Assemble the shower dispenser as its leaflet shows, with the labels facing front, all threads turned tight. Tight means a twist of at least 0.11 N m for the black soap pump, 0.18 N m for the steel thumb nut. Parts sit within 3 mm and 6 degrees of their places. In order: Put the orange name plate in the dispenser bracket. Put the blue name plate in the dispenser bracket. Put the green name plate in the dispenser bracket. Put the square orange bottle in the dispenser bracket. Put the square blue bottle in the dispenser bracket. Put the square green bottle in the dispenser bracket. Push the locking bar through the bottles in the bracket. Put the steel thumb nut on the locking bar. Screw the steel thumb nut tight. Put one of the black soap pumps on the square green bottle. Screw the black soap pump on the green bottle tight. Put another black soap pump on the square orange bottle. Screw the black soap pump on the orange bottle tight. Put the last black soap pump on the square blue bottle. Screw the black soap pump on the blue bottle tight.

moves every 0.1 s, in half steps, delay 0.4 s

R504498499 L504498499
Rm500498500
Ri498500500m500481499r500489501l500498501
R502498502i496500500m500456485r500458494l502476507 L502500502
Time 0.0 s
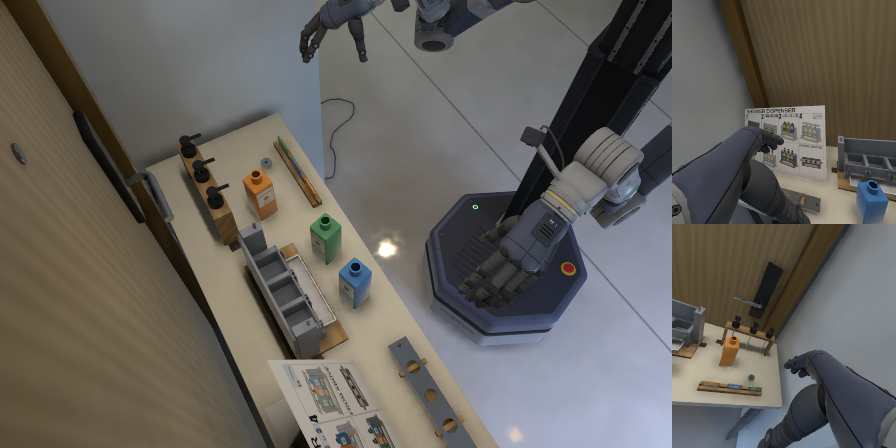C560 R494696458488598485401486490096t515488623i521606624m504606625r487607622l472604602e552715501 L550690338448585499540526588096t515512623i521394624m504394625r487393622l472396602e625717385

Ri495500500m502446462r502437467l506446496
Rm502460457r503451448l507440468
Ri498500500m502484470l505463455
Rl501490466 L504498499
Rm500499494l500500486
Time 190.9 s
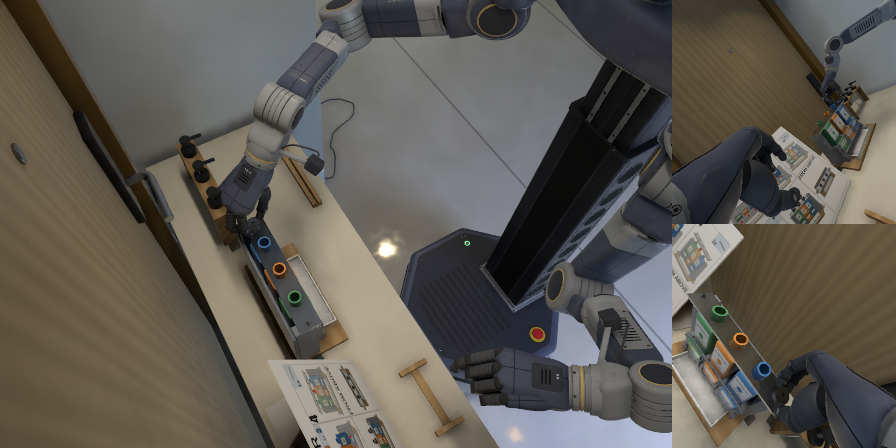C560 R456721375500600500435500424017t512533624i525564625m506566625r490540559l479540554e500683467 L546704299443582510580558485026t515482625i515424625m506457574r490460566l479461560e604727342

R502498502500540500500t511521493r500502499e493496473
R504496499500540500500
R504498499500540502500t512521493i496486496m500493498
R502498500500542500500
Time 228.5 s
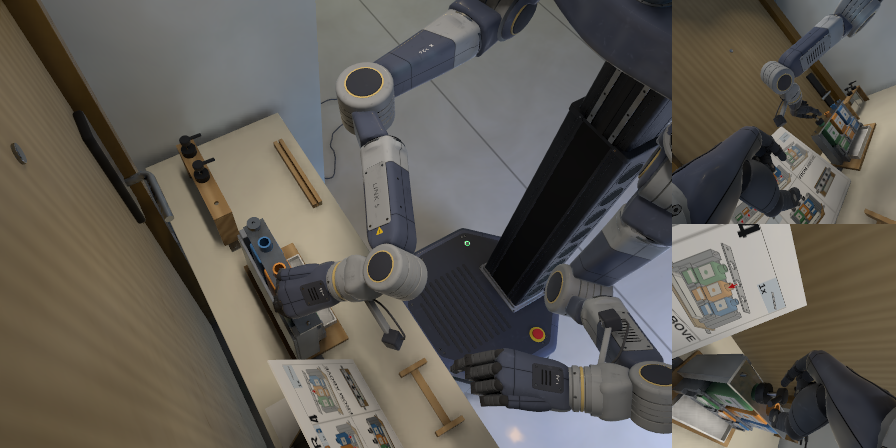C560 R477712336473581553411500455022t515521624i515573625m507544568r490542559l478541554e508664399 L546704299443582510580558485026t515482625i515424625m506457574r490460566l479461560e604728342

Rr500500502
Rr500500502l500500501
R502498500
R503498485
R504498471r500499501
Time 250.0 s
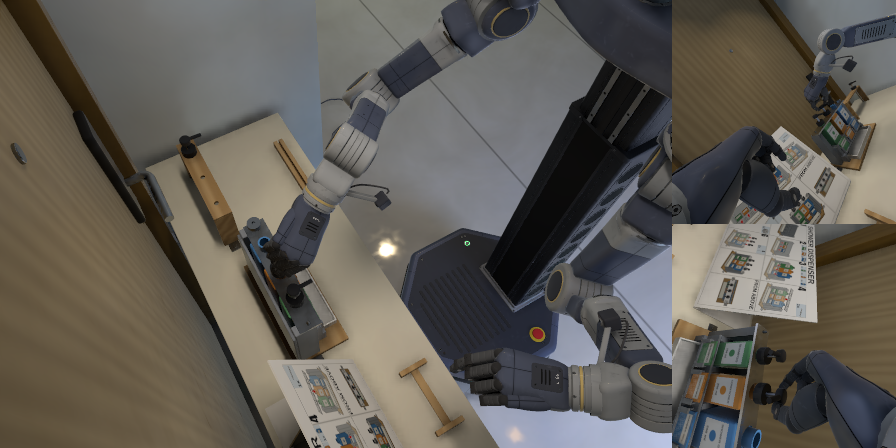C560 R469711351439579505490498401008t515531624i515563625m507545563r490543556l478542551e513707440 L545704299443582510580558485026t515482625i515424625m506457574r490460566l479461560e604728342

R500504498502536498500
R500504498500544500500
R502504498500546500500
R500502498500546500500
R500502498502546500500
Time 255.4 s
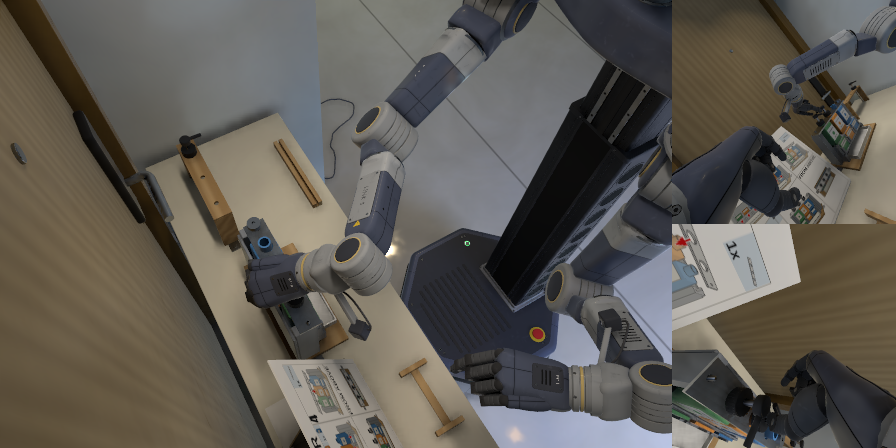C560 R465712341473579555410500456026t516517625i515573625m506544574r490541566l478539560e517688400 L546704299443582510580558485026t515482625i515424625m506457574r490460566l479461560e604728342

R497500545t498503500
R511500545t497501500
R526502538e494522530
R536502528t498497500
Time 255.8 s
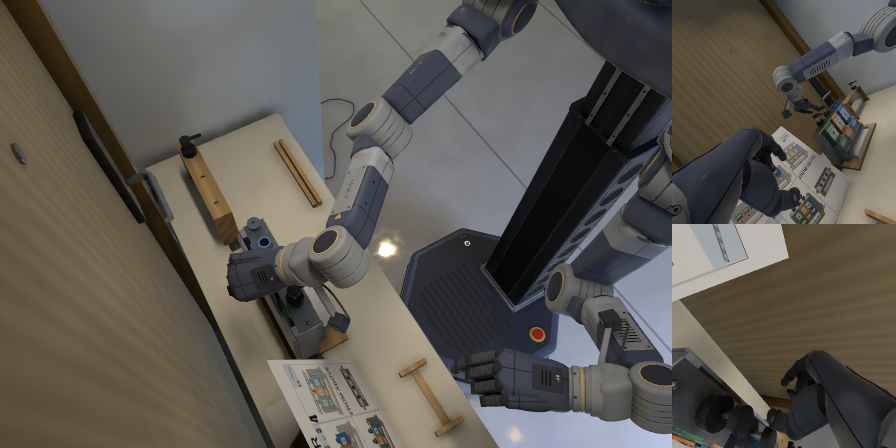C560 R457712345473580554410499456022t518521624i515573625m506544574r490541566l478539560e514687402 L546704299443582510580558485026t515482625i515424625m506457574r490460566l479461560e604728342

R538500515t499496501
R533500504t500495501
R527500495t501495501
R523500491t501495500
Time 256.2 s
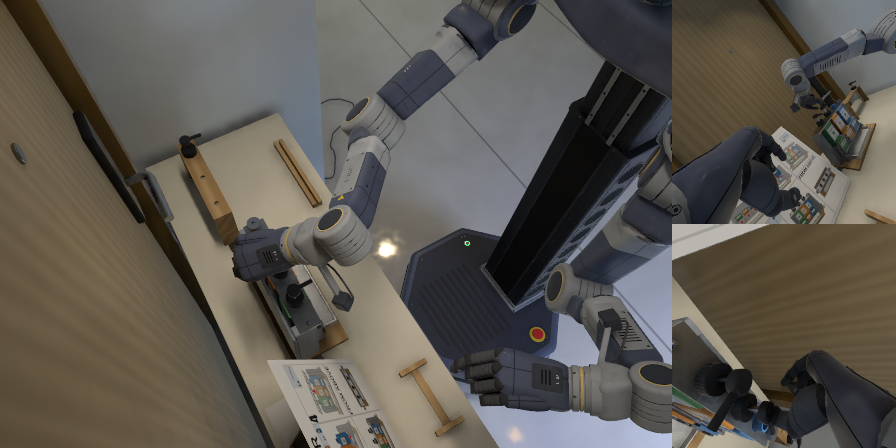C560 R460712353473580554410499456018t515525624i515573625m506544574r490541566l478539560e512693410 L546704299443582510580558485026t515482625i515424625m506457574r490460566l479461560e604727342

R518500490t503495501
R518500488t505494501
R518500486t506494501
R516500487t508493501
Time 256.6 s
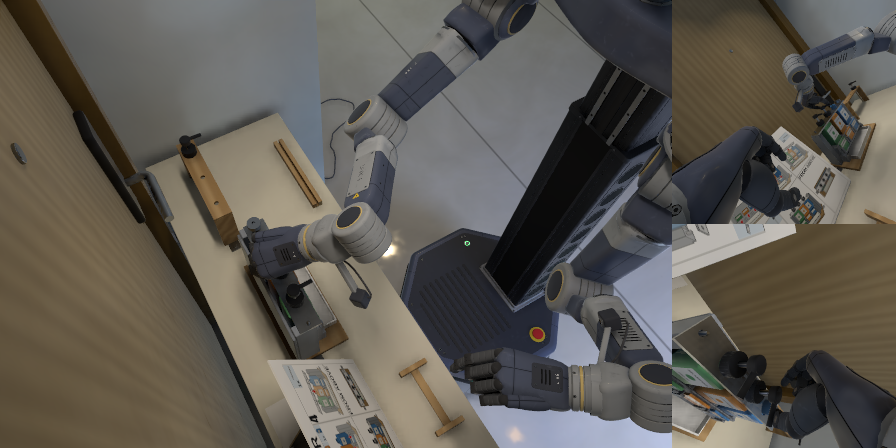C560 R466712353473580554410499456020t512523624i515573625m506544574r490541566l478539560e514695411 L546704299443582510580558485026t515482625i515424625m506457574r490460566l479461560e604727342

Rt509493501
R509500492t511493501
Rt512493501
Rt513493501
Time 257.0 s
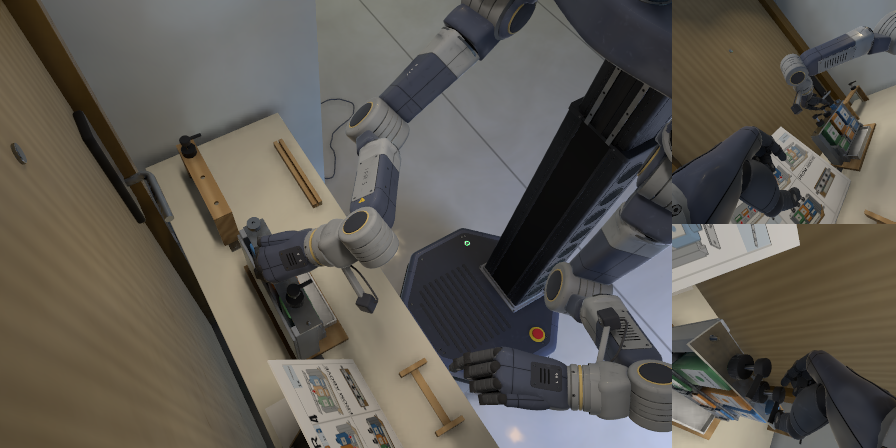C560 R469712351473579554410499456020t509523624i515573625m506544574r490541566l478539560e515695409 L545704299443582510580558485026t515482625i515424625m506457574r490460566l479461560e604727342

R509500494t515493501
R504500501t515493501
R500500508t516493501
R496502511t515493500
R492504512
hold
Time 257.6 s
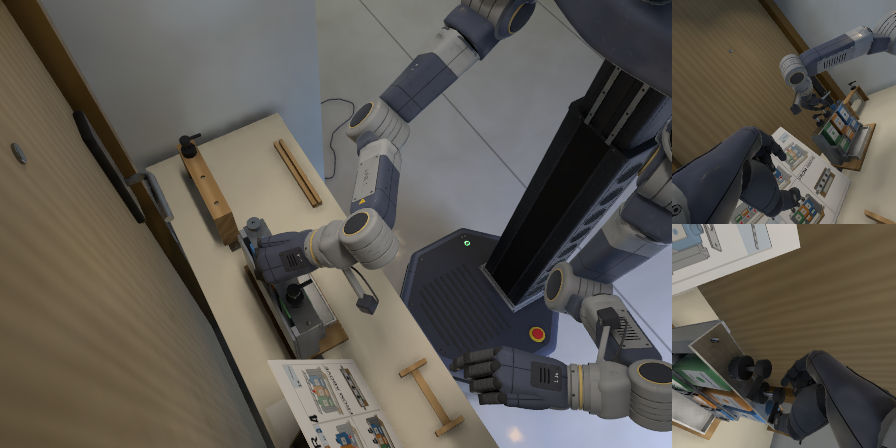C560 R469712351473579554410499456022t510522624i515573625m506544574r490541566l478539560e515695408 L545704299443582510580558485026t515482625i515424625m506457574r490460566l479461560e604727342

R499506504
Rt506496500
Rt505497501
R503502504t504498501
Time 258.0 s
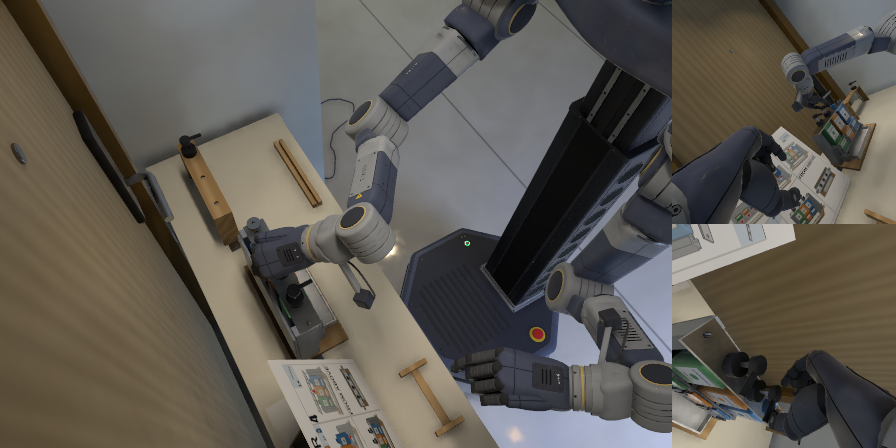C560 R467712353473580554410499456024t519519624i515573625m506544574r490541566l478539560e514695410 L546704299443582510580558485026t515482625i515424625m506457574r490460566l479461560e604727342

R501486506500500502500t503499501
R496472511500498502500t502499500
R480478533498490502500t499500500
R463496558498482500500t494503500
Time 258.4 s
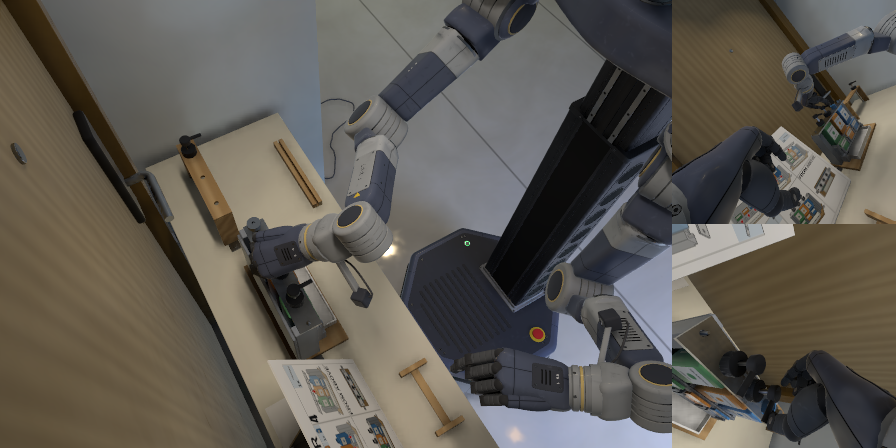C560 R467712353473580554410500456025t520518624i515573625m506544574r490541566l478539560e514695410 L546704299443582510580558485026t515482625i515424625m506457574r490460566l479461560e604727342

R452510577500476500500t494506499i500496499m500500499l501500499e483534587
R447512584500472500500t495503499i499499500m500499500l501500500
R446514586500470500500t498505499i500495500m500500499l500500499
R446514586500468498500t499500500i500501500m500500501l500501500
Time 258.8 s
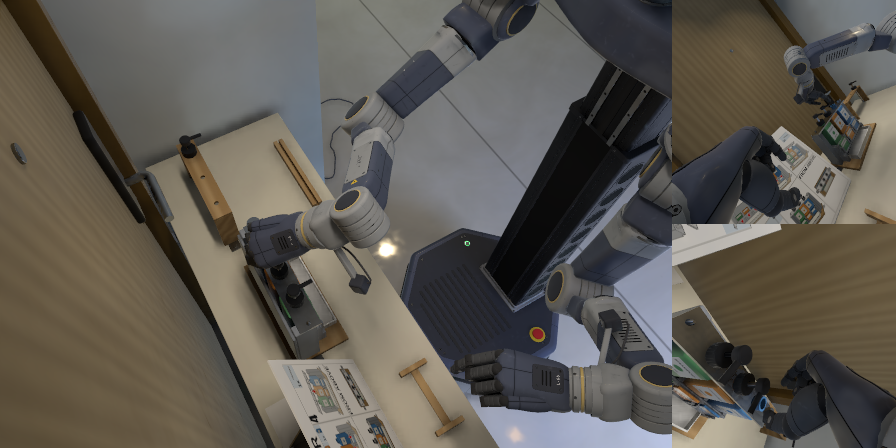C560 R464708358470579553413499451026t521517625i515573625m506544574r490541566l478539560e512696413 L546704298443582511580558485026t515482625i515424625m506457574r490460566l479461560e604727342

R446514586500468498500l500501500
R444512587498470500500l500500501
R444510587498470500500e518516578
R444510587500468500500t500499500e514508573
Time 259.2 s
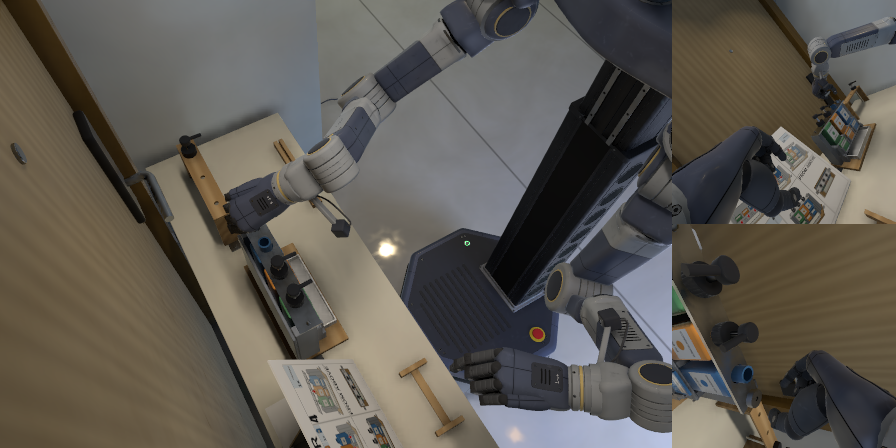C560 R453711373461579546423499436020t515522624i515571625m506543574r490541566l479539559e511704434 L545704299443582510580558485026t515482625i515424625m506457574r490460566l479461560e604727342

R444508587500468500500e515502564
R446506586500470500500e511494557
R447504584500470500500
R450504577500472500500
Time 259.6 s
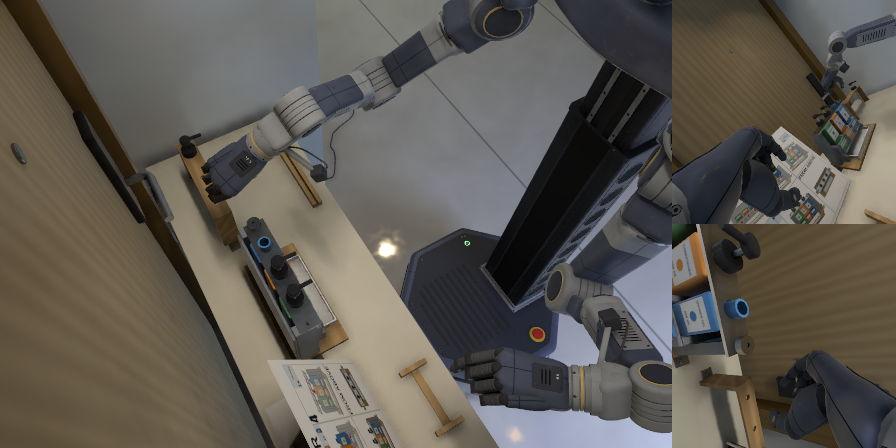C560 R439714394451580534443499418021t515522624i515572625m506543575r490541566l478539560e515709452 L546704299443582510580558485026t515482625i515424625m506457574r490460566l479461560e604728342

R455502570500476500500
R461500561500478500500
R467500551500480500500
R472500544500484500500
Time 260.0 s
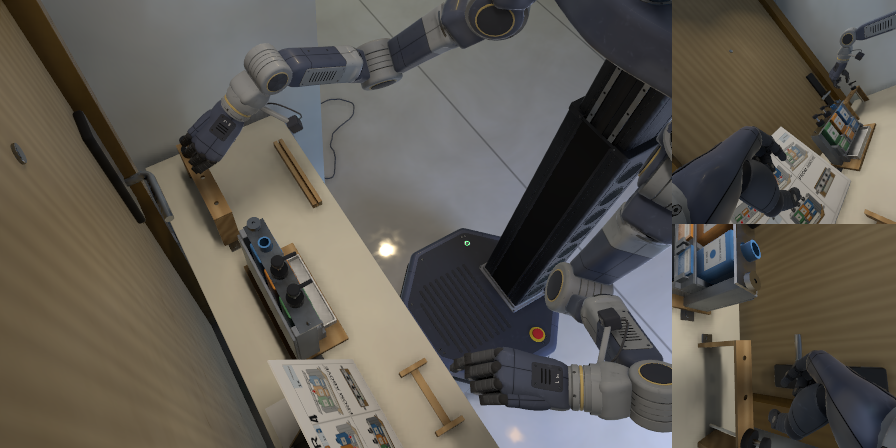C560 R427716412444580522462500407021t515521624i515572625m506543575r490541566l478539560e517709465 L546704299443582510580558485026t515482625i515424625m506457574r490460566l479461560e604727342

R478500535500488500500
R485502525500490500500
R493502514
R499500506
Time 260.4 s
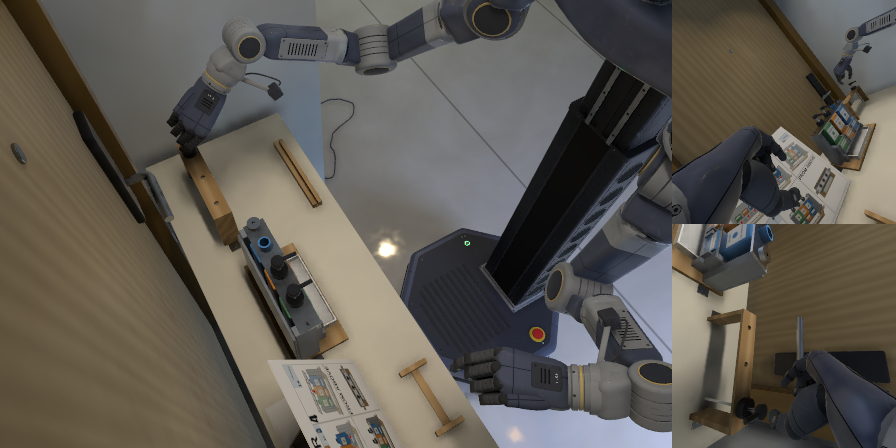C560 R418716424442580513477500403021t515521624i515572625m506543575r490541566l478539560e516704471 L545704299443582510580558485026t515482625i515424625m506457574r490460566l479461560e604727342

hold
hold
hold
hold
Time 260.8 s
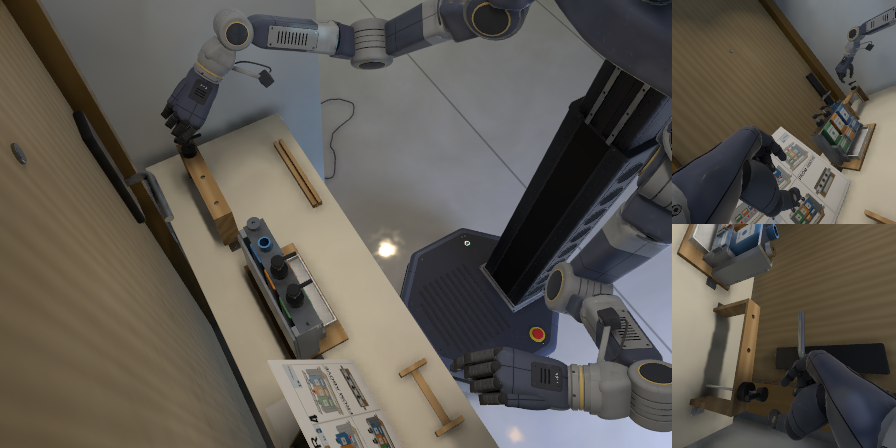C560 R415717428441580510483500401021t515521624i515572625m506543575r490541566l478539560e514702473 L545704299443582510580558485026t515482625i515424625m506457574r490460566l479461560e604727342

R504498497
hold
R504500497
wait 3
R502510502
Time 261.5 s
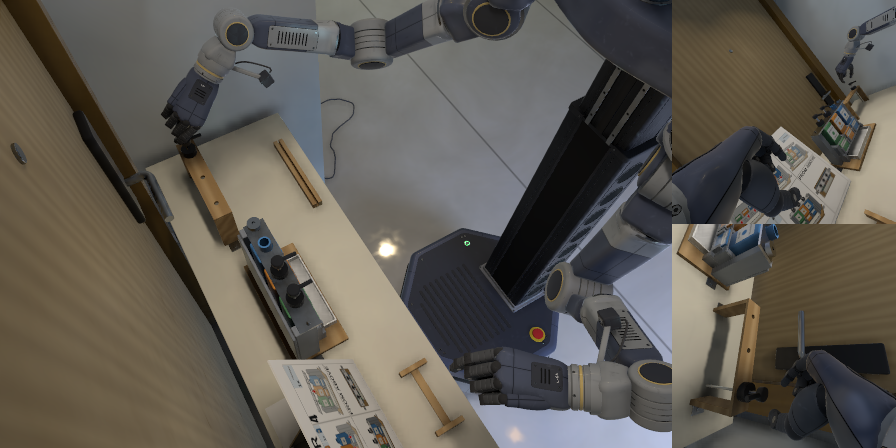C560 R415717428441580510483500401021t515521624i515572625m506543575r490541566l478539560e514702472 L545704299443582510580558485026t515482625i515424625m506457574r490460566l479461560e604727342

R502522502500500498500
R502528502
R500524502
R502520502
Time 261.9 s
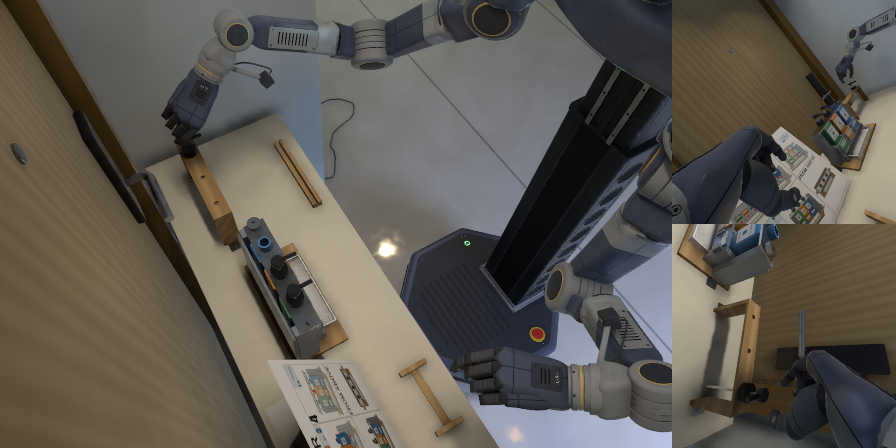C560 R415717428441580510483500401021t515521624i515572625m506543575r490541566l478539560e514702472 L545704299443582510580558485026t515482625i515424625m506457574r490460566l479461560e604727342

R502516500
R502510500
hold
hold
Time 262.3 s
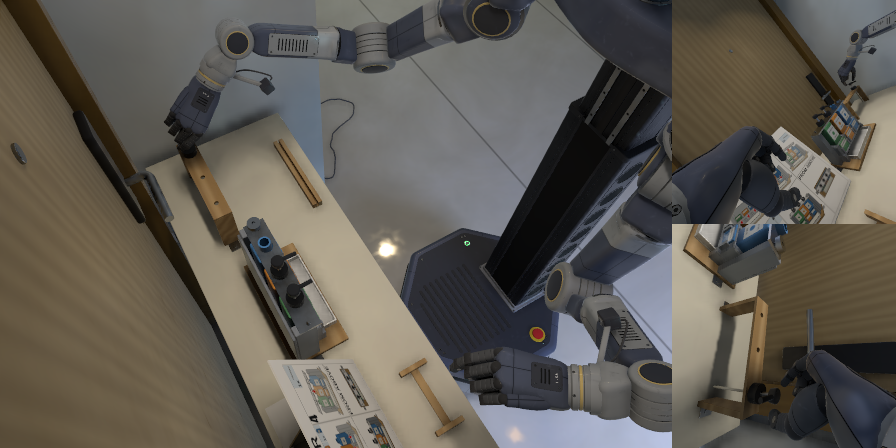C560 R415723429442581510483500401021t515521624i515572625m506543575r490541566l478539560e515704472 L545704299443582510580558485026t515482625i515424625m506457574r490460566l479461560e604727342

Rt500504500i500497500
Rt500512500i500490500
Ri500490500
Rt500511500i501489500
Rt500501499i500498499m500500499l501500499
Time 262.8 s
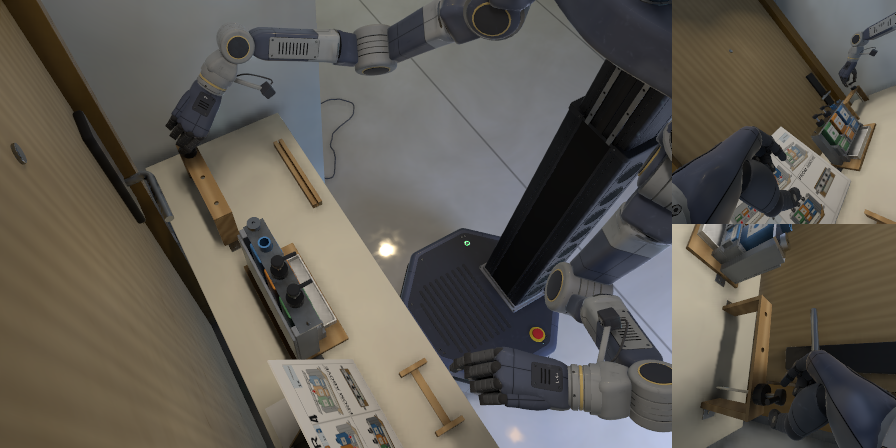C560 R415725428442581510483500401021t515521624i515572625m506543575r490541566l478539560e516704471 L545704299443582510580558485026t515482625i515424625m506457574r490460566l479461560e604727342

Rt501507497i501493497m500500497r500500498l501500498
Rt502512495i502488495r500500497l501500497
Rt502513496m500500497r500500497
Rt501513497m500500497r500500497l501500497
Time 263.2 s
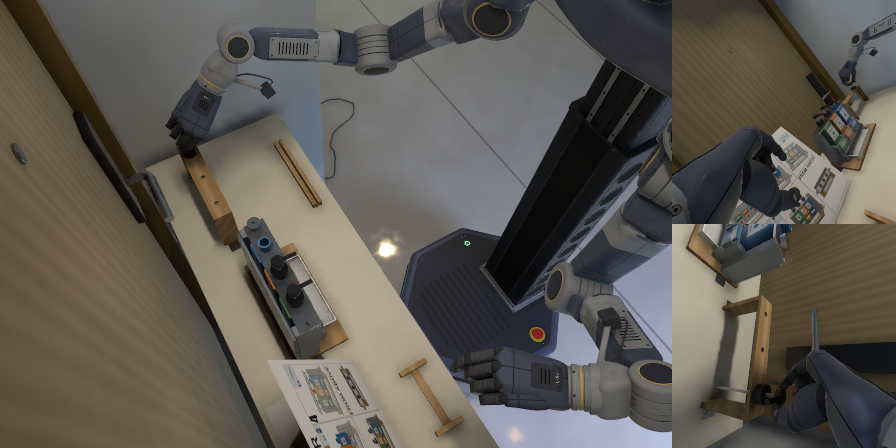C560 R415725429442581510483500401009t515530625i515565626m506543575r490541566l478539560e516704471 L545704299443582510580558485026t515482625i515424625m506457574r490460566l479461560e604727342

Rm500500497r500500497
Rm500500497r500500497l500500498
Rm500500497r500500497l500500498
hold
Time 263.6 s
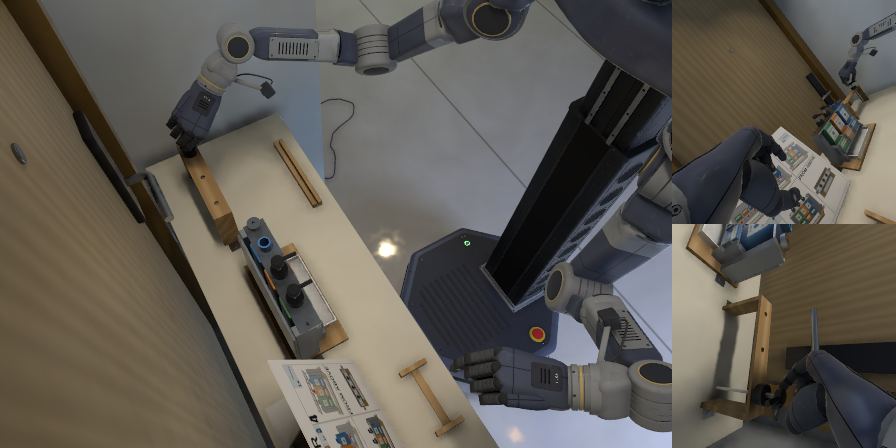C560 R415725429442581510483500401008t515530624i516563625m506544572r490540563l479539557e516704471 L545704299443582510580558485026t515482625i515424625m506457574r490460566l479461560e604727342

R502494500t502513496i501488497m500500497r500501497l500501498
R502480500
R504462499m500500497l500501498
R504444501
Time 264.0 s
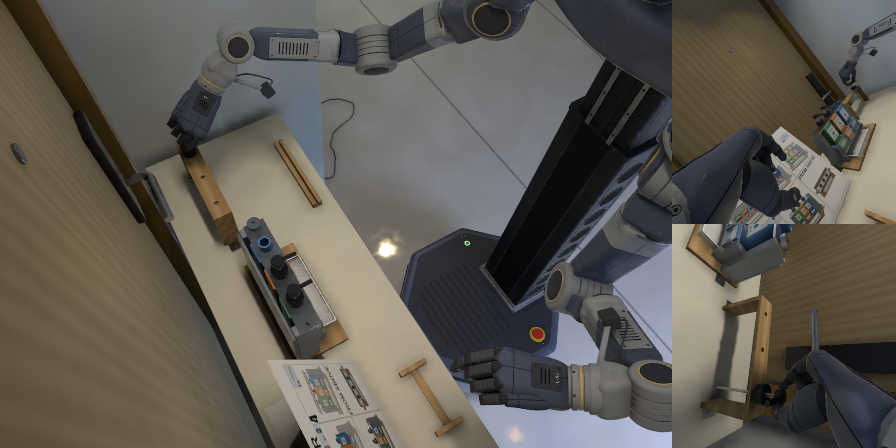C560 R415725429442581510483500401008t515531624i516563625m506544567r490540559l479539554e516704471 L545704299443582510580558485026t515482625i515424625m506457574r490460566l479461560e604727342

R504428501t501512496m500501498r499501499l500501499e478468513
R502412500e470458514
R504402497e469454510
R517406482500502500500r500502499l500501500
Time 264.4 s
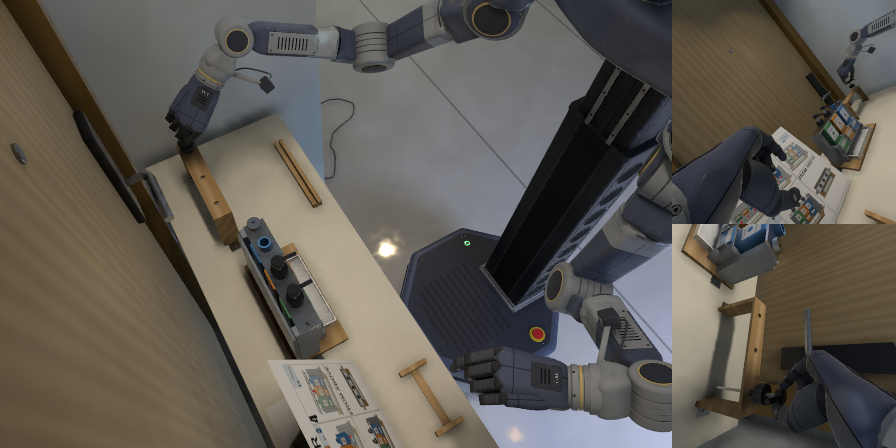C560 R415720428442581510483500401008t515531624i515564625m507544564r490541557l479540552e515703472 L545704299443582510580558485026t515482625i515424625m506457574r490460566l479461560e604727342

R531420463500504500500
R547440440500506500500
R558456423500508500500
R565468416500510500500
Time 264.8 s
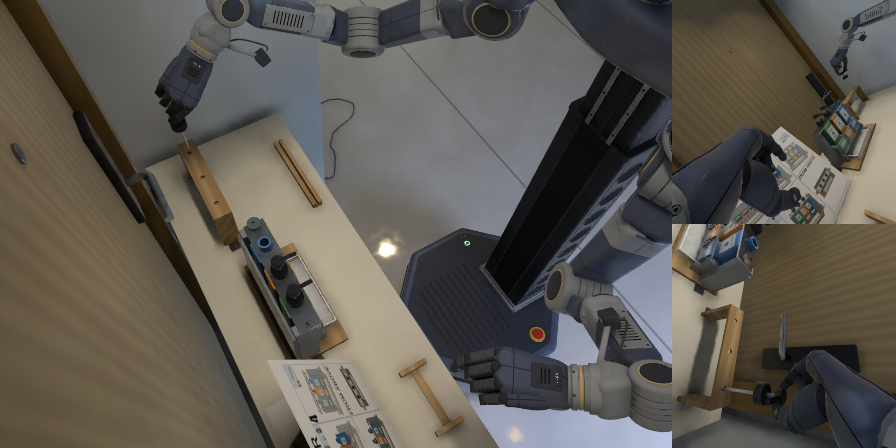C560 R415701428442581510483500402008t515531624i515564625m507545562r490542556l478541551e510695474 L545704299443582510580558485026t515482625i515424625m506457574r490460566l479461560e604728342

R567472415500510500500
R565472416500510500500e481488467
R565474416500510500500e478482462
R567476415500510500500e477482454
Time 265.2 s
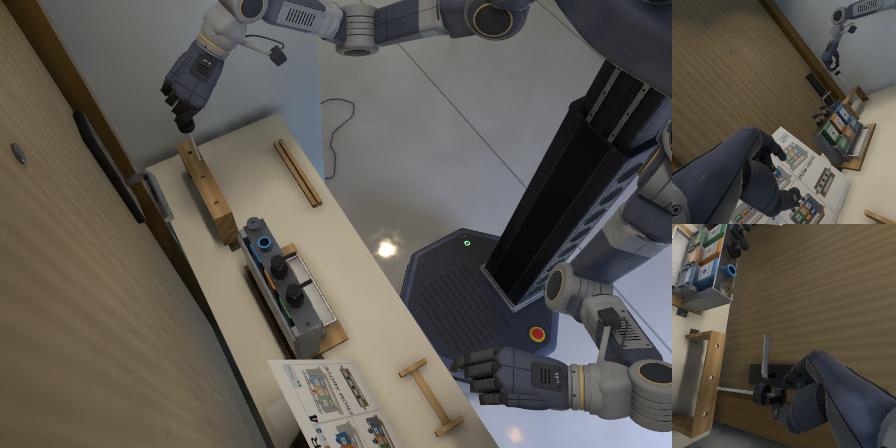C560 R426689414442581513478500403008t515531624i515564625m507545562r490543556l478542551e506692472 L545704299443582510580558485026t515482625i515424625m506457574r490460566l479461560e604727342

R567476415500508500500
R563480418500508500500
R560482421500508500500
R555486428500508500500
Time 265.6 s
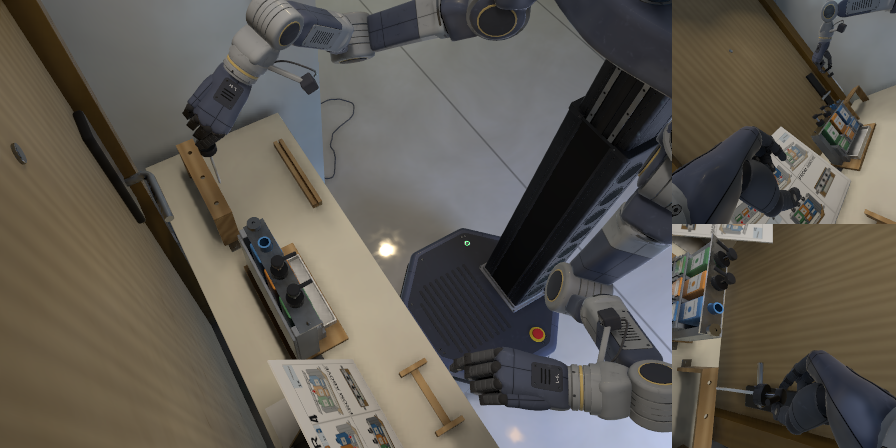C560 R439684396443581517470500405008t515531624i515564625m507545562r490543556l478542551e503690465 L545704299443582510580558485026t515482625i515424625m506457574r490460566l479461560e604727342

R549488437500508500500
R542492447500506500500
R536494454500504500500
R529500464500504500500
